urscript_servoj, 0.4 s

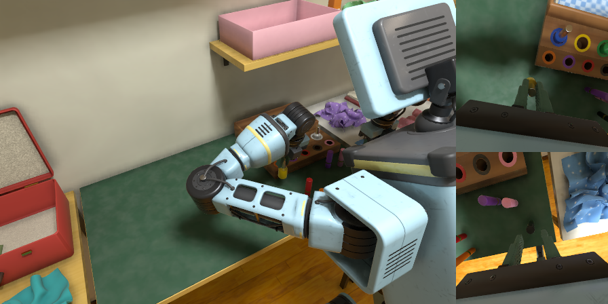R joints 142 38 -98 137 -82 82 -82, 356 -126 108, 9 0 -100, 0 -100 0, 36. L joints 115 43 -71 130 79 -103 82, 445 166 119, 27 0 -96, -1 -100 0, 15. Torso joints 322. Base. Camera -148 611 762, 72 -31 -63, -44 -89 -7
servoj([2.4835, 0.6614, -1.7183, 2.3896, -1.4295, 1.4316, -1.4327]) # right
rq_move(171) # right
servoj([2.0149, 0.7589, -1.2349, 2.2662, 1.3799, -1.7907, 1.4306]) # left
rq_move(220) # left
set_torso([0.322])
set_base([0.000, 0.000, 0.0000])

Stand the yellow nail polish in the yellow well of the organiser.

servoj([2.1079, 0.6052, -1.3362, 2.1005, 1.3766, -1.7411, 1.4417]) # left
rq_move(236) # left
